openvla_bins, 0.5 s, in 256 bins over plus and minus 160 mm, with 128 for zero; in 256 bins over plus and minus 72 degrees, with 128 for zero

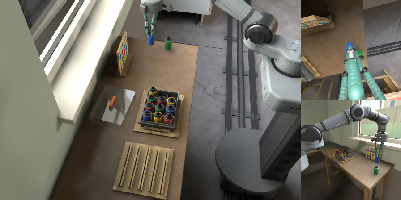R 4 -346 1468, -3 63 78, -33 -74 59, 17. Base. Camera 1046, 1 -63 -77

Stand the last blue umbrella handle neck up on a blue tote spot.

139 159 57 128 128 128 19 128 128 128
